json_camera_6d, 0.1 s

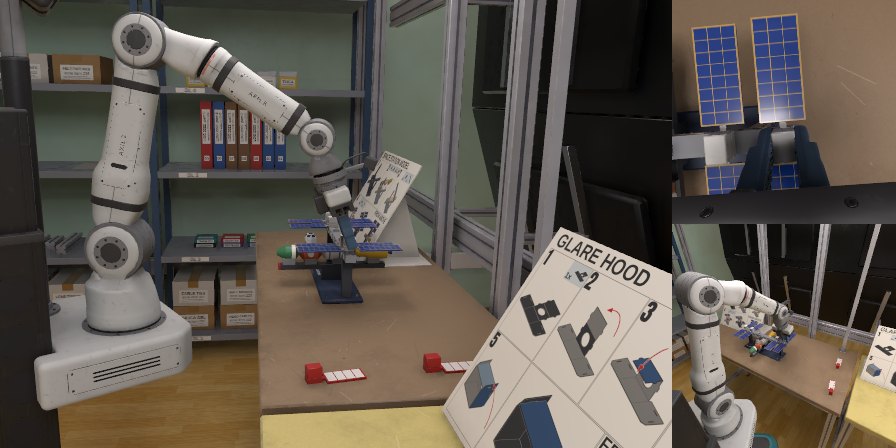R 29 37 1203, 30 92 25, 14 21 -97, 17. Base. Camera 429, 2 -98 -21
{"arm": {"position": [0.029, 0.037, 1.203], "rotation": [0.946, -0.319, 0.064, 0.137, 0.213, -0.967], "gripper": 0.017}, "base": [0.000, 0.000, 0.000]}

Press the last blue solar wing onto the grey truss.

{"arm": {"position": [0.031, 0.038, 1.205], "rotation": [0.945, -0.320, 0.064, 0.137, 0.213, -0.967], "gripper": 0.000}, "base": [0.000, 0.000, 0.000]}
